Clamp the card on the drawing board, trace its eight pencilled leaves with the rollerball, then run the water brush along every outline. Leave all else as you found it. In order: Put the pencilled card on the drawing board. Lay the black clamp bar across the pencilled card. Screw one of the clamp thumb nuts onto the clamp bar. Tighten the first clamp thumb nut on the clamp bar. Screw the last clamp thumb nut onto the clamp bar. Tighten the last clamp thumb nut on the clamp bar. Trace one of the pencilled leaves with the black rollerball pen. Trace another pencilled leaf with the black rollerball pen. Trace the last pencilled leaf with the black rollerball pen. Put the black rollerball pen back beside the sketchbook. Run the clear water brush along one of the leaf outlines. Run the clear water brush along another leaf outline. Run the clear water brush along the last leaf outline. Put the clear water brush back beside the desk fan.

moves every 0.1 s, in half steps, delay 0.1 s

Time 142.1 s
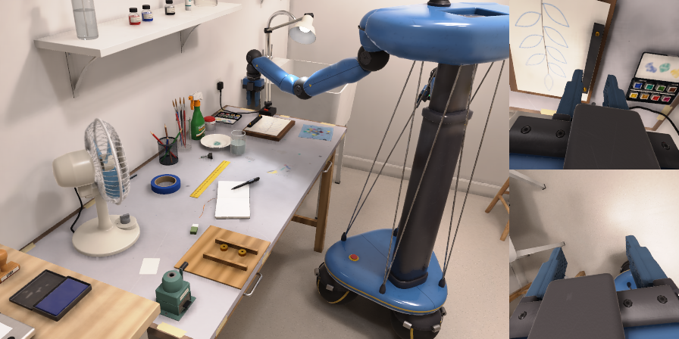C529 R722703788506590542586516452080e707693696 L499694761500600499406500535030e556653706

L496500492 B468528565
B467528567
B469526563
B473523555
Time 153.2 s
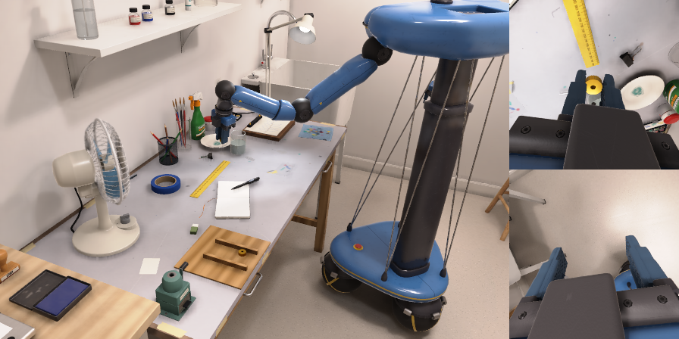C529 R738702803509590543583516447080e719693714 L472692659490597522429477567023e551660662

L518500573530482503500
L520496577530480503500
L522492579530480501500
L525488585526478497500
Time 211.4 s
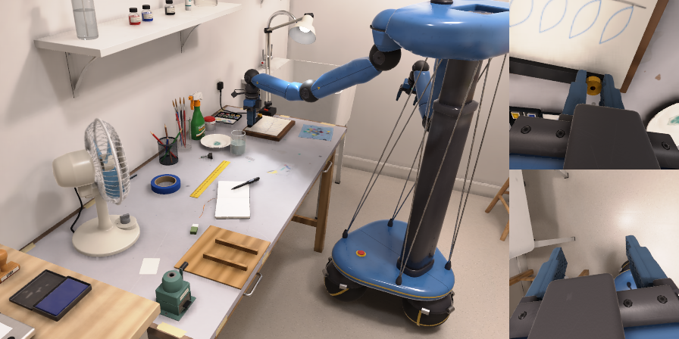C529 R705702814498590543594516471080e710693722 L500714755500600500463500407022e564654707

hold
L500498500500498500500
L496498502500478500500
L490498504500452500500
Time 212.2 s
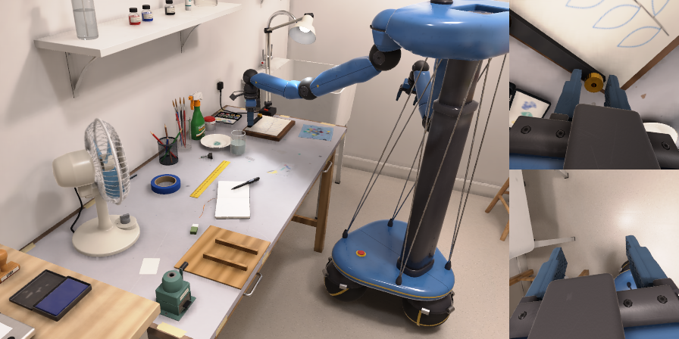C529 R705702814498590543594516471080e710693722 L499714755500600500518500402034e562652707

L500500500500384500500
L500500500500384500500
L500500500500386500500
L502500500500384500500
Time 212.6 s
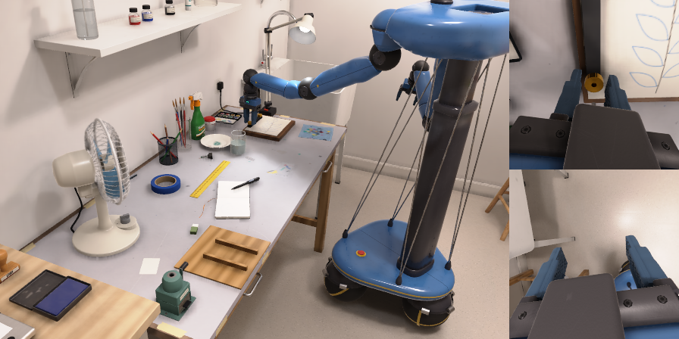C529 R705702814498590543594516471080e710693722 L498714755500600500587500451034e562652707

L502500500500384500500
L500498500500386500500
L500498500500384500500
L500500498500384500500
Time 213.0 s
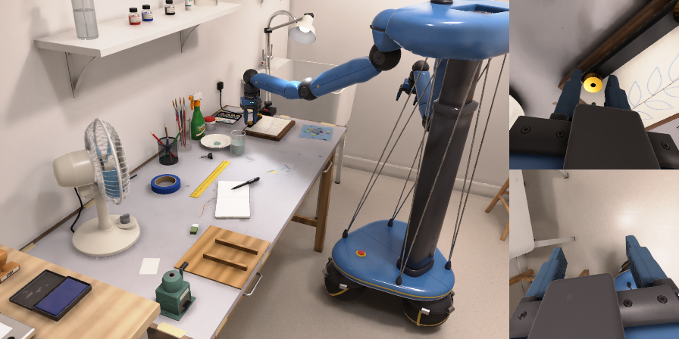C529 R705702814498590543594516471080e710693722 L499714755500600500593500536034e562652707

L500500498500384500500
L500498500500384500500
L500498500500384500500
L500500500500384500500
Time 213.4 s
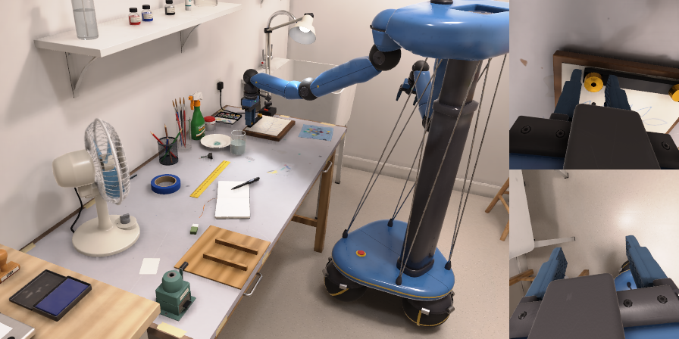C529 R705702814498590543594516471080e710693722 L499714755500600500532500595034e563652707

L500500500500384500500
L500500500502384500500
L500500500502384500500
L500500500500386500500
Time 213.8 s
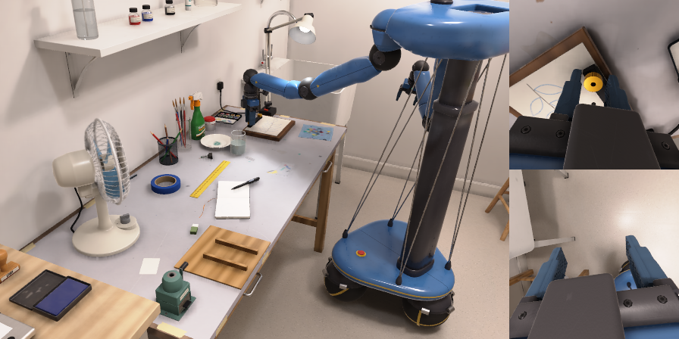C529 R705702814498590543594516471080e710693722 L499714755500600500447500585034e563652707

L500498500500386500500
L500498500500384500500
L500500500500384500500
L500500500500386500467
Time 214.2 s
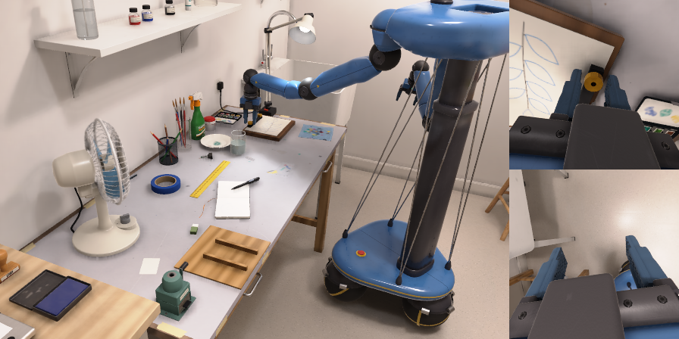C529 R705702814498590543594516471080e710693722 L499714755500600500401500513034e562652707

L502500500500404500500
L500498500500430500500
L500498500500478500500
L500500498500530500500
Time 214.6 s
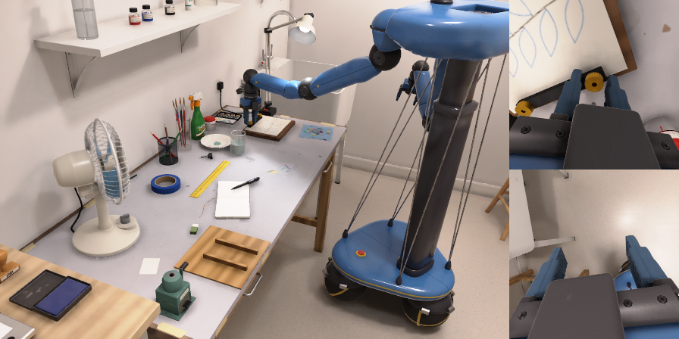C529 R705702814498590543594516471080e710693722 L499714755500600500417500445034e562652707

L502500500500574500500
L502500498500602500500
L500500500500612500500
L500500498500614500500
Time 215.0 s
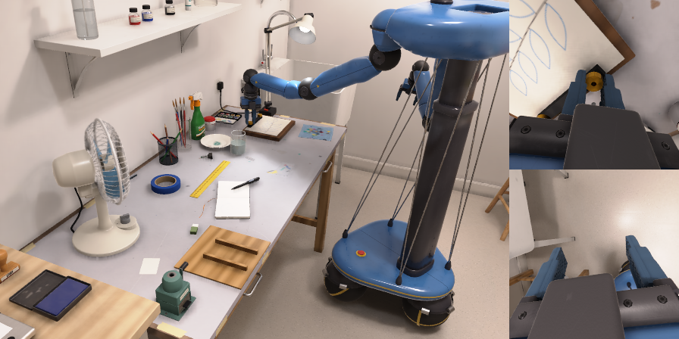C529 R705702814498590543594516471080e710693722 L499714755500600500401500489023e563652707

L500500500500616500500
L500500500500616500500
L500500500500616500500
L500500500500616500500
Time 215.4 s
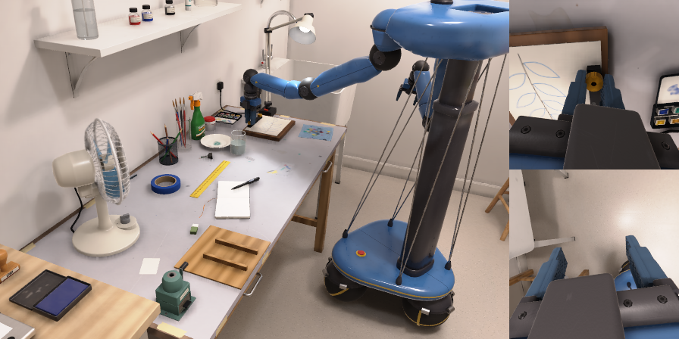C529 R705702814498590543594516471080e710693722 L499714755500600500428500569023e562652707

L500500500500616500500
L500500500500616500500
L498500500500616500500
L498500500500616500500
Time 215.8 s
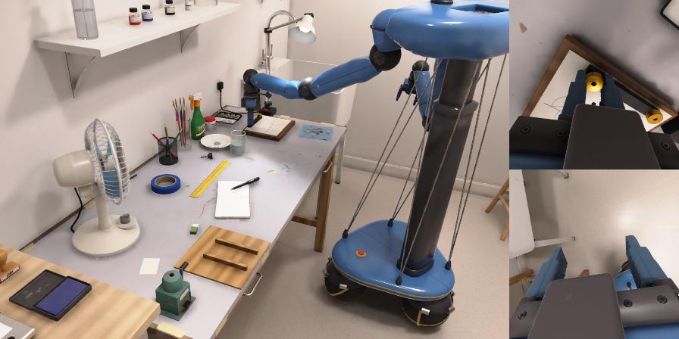C529 R705702814498590543594516471080e710693722 L499714755500600500508500600023e563652707

L498500500500616500500
L500500500500616500500
L500500502500616500500
L500500502500616500500
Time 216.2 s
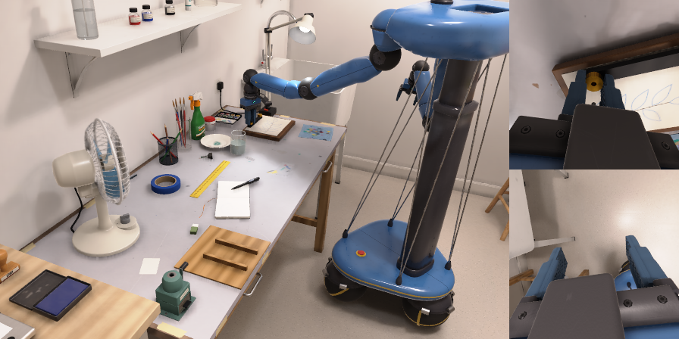C529 R705702814498590543594516471080e710693722 L499714755500600500582500557023e562652707

L500500502502616500500
L500500502502616500500
L500500502500616500500
L500500502500616500500
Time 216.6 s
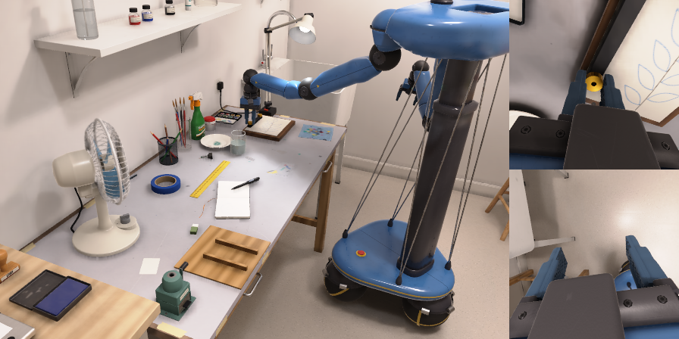C529 R705702814498590543594516471080e710693722 L499714755500600500596500473023e562652707

L500500502500614500500
L502500502500616500500
L502500500500616500500
L502500500500614500500
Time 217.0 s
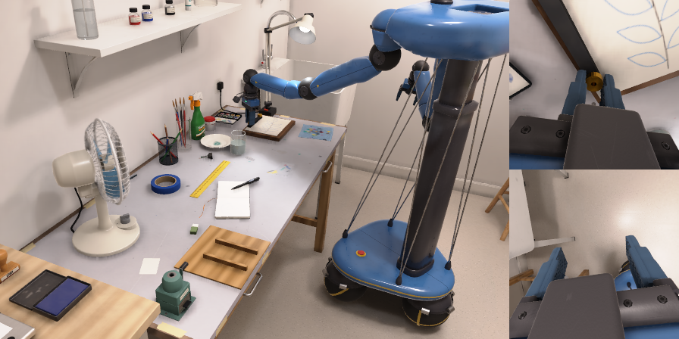C529 R705702814498590543594516471080e710693722 L498714755500600500540500408023e562652707

L502500500500596500500
L502500500500572500500
L500500500500542500500
hold
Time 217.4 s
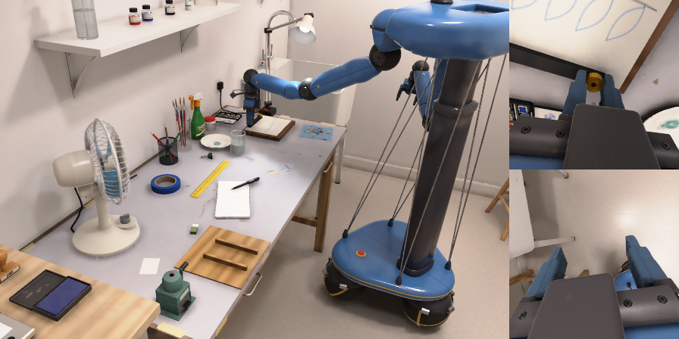C529 R705702814498590543594516471080e710693722 L499714755499600500470500405022e563652707

hold
hold
hold
L500500500500500500512
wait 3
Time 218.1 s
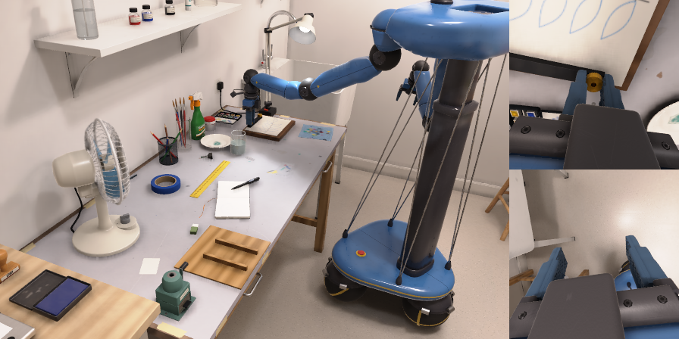C529 R705702814498590543594516471080e710693722 L499714755500600500464500407022e563652707

hold
hold
L500500500500492500500
L500500500500468500500
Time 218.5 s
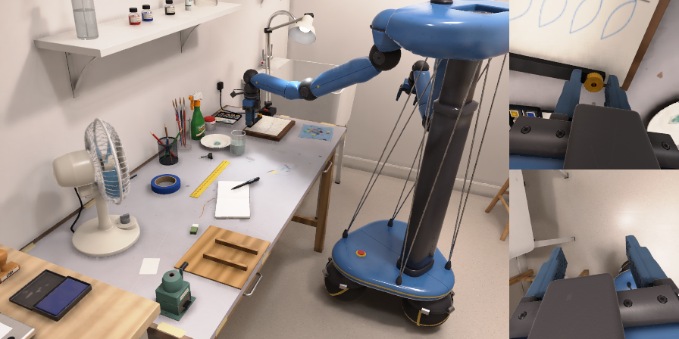C529 R705702814498590543594516471080e710693722 L499714755500600500464500407034e563652707

L500498500500440500500
L500498500500412500500
L500498500500392500500
L500500500500384500500
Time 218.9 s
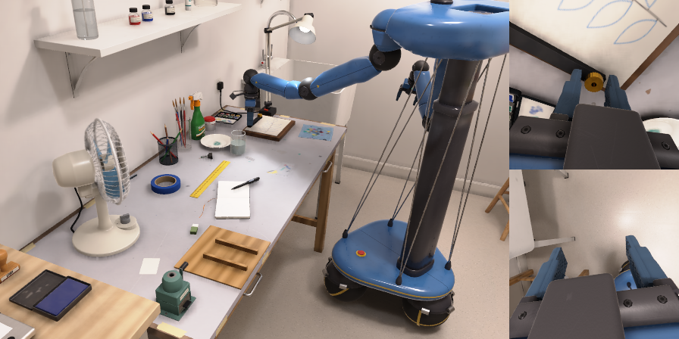C529 R705702814498590543594516471080e710693722 L499714755500600500506500400034e563652707

L500500500500384500500
L500500500500386500500
L500498500500384500500
L500498500500384500500
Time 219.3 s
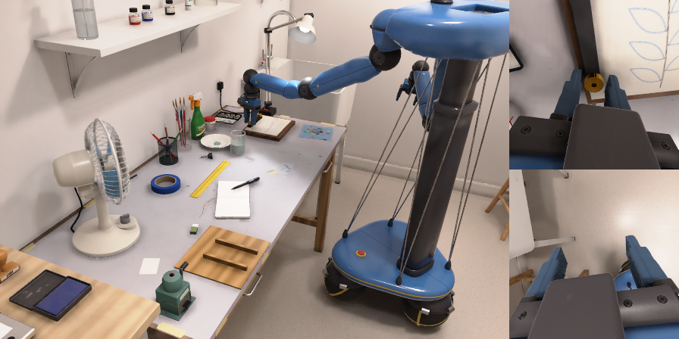C529 R705702814498590543594516471080e710693722 L499714755500600500581500441034e562651708

L500498500500384500500
L500500500500384500500
L502500498500384500500
L502500498500386500500
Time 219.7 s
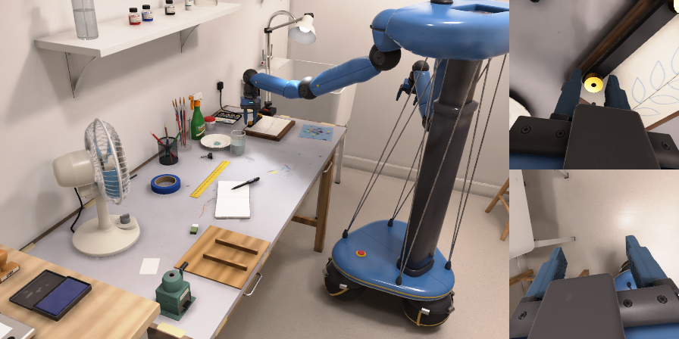C529 R705702814498590543594516471080e710693722 L498714755500600500597500525034e562651708

L500500500500386500500
L500498500500384500500
L500498500500384500500
L500500500500384500500
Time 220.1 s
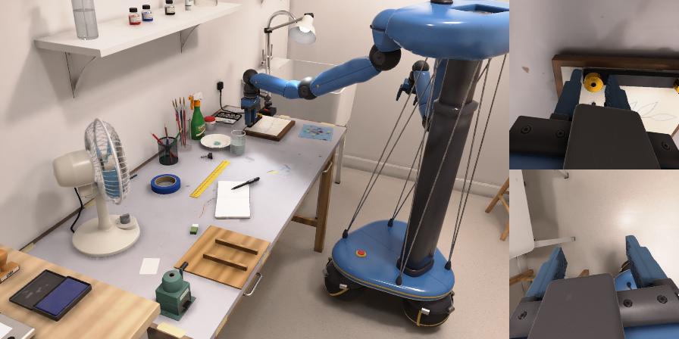C529 R705702814498590543594516471080e710693722 L499714755500600500542500591034e562652707

L500500500500384500500
L500500500500386500500
L500500500500384500500
L500498500500384500500
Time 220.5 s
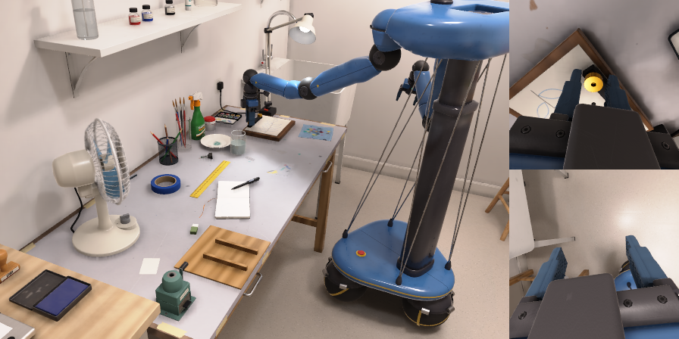C529 R705702814498590543594516471080e710693722 L499714755500600500457500590034e562652707

L500498500500384502500
L500500500500384502500
L502500500500384500500
L500500500500384500500
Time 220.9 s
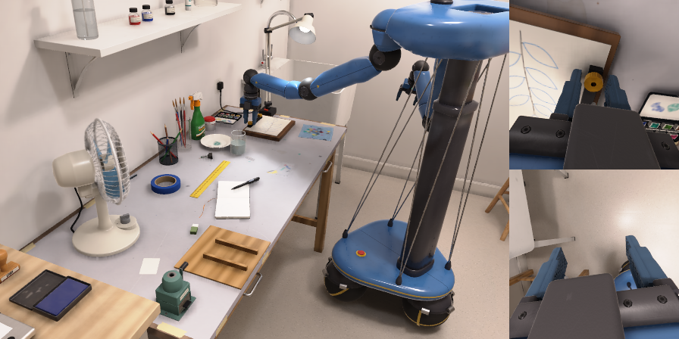C529 R705702814498590543594516471080e710693722 L499714755500600500403500524034e563652707

L500500500500394500467
L500498500500416500500
L500498500500454500500
L500500498500506500500
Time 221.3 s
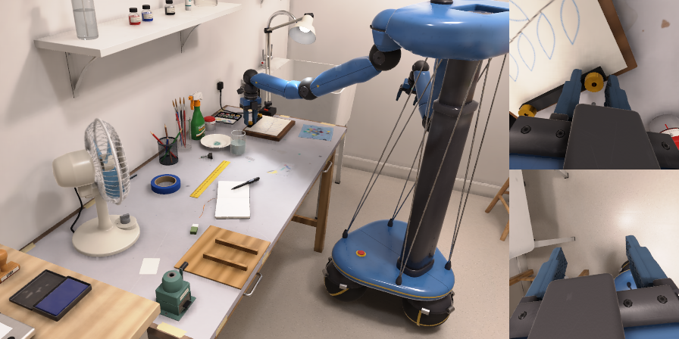C529 R705702814498590543594516471080e710693722 L499714755500600500414500449034e562652707

L502500500500552500500
L500500500500588500500
L500500500500608500500
L500500498500614500500
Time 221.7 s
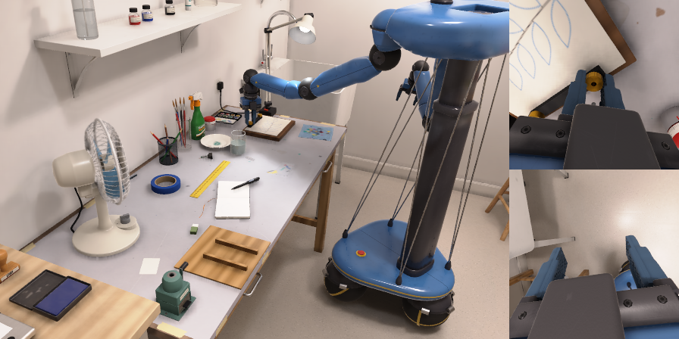C529 R705702814498590543594516471080e710693722 L499714755500600500402500478023e562652707

L500500498500616500500
L500500500500616500500
L500500500500616500500
L500500500500616500500
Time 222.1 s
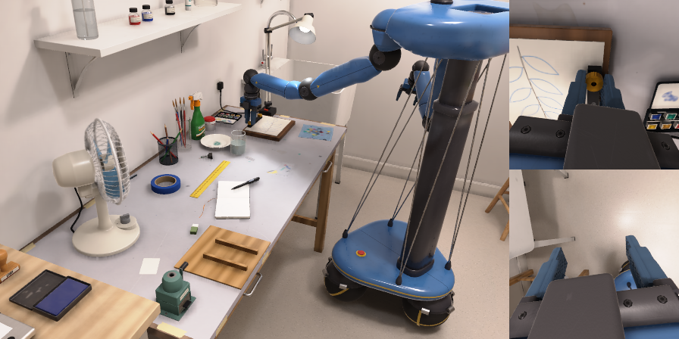C529 R705702814498590543594516471080e710693722 L499714755500600500421500561023e563652707

L500500500500616500500
L500500500500616500500
L500500500500616500500
L500500500500616500500
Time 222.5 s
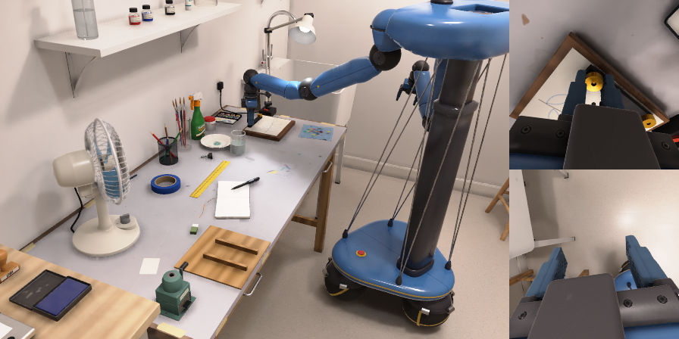C529 R705702814498590543594516471080e710693722 L499714755500600500497500600023e563652707

L498500500500616500500
L500500500500616500500
L500500500500616500500
L500500500500616500500
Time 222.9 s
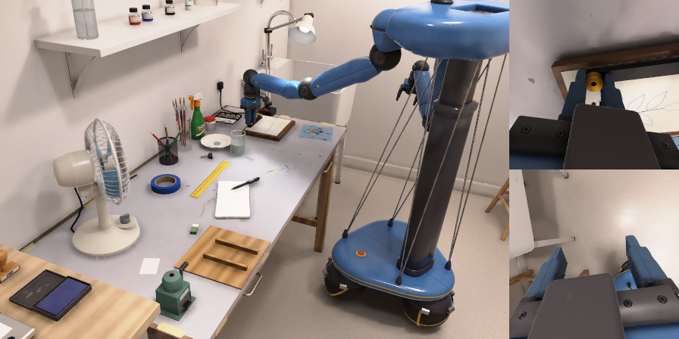C529 R705702814498590543594516471080e710693722 L499714755500600500576500566023e562652707

L500500502500616500500
L500500502500616500500
L500500502500614500500
L500500502500614500500
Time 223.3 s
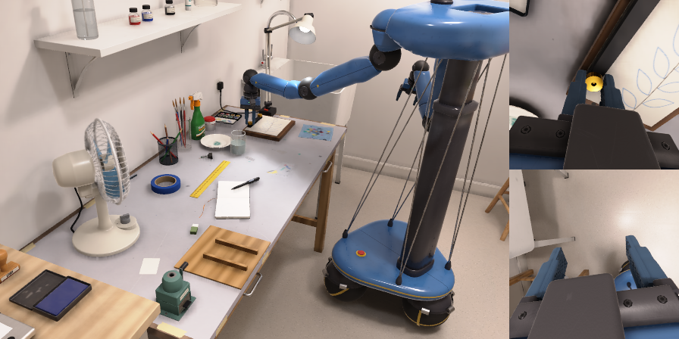C529 R705702814498590543594516471080e710693722 L499714755500600500599500483023e562651707

L500500500500616500500
L500500500500618500500
L502500500500616500500
L502500500500614500500
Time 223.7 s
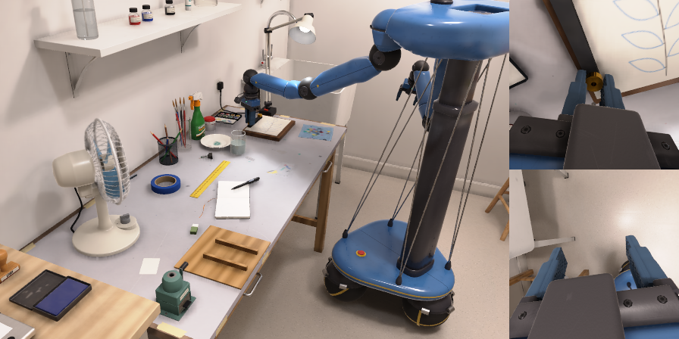C529 R705702814498590543594516471080e710693722 L498714755500600499550500413023e562652707

L502500500500606500500
L502500500500584500500
L502500500500558498500
L502500500500528498500
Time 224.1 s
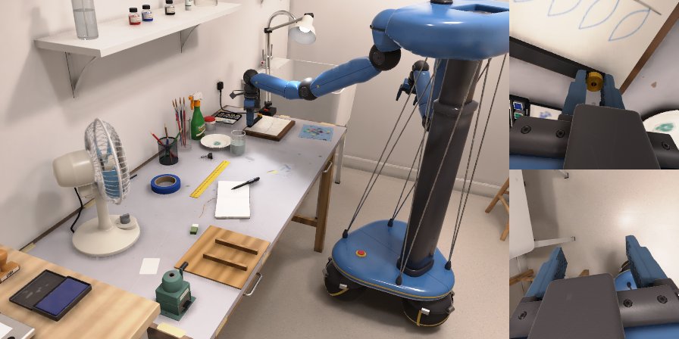C529 R705702814498590543594516471080e710693722 L498714755499600500475500403023e563652707

hold
hold
L502500500500500500511
hold
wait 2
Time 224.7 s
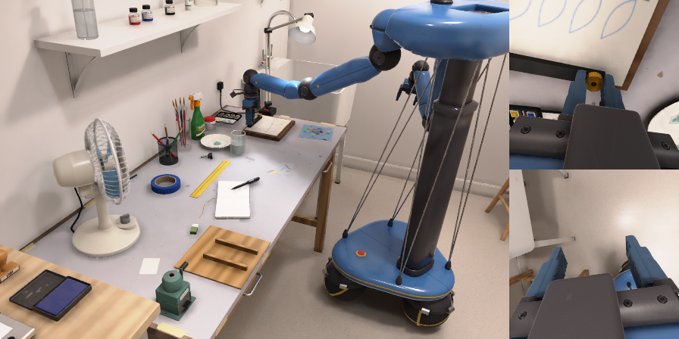C529 R705702814498590543594516471080e710693722 L498714755500600500463500407023e562652707

hold
hold
L498500500500490500500
L498500500500468500500
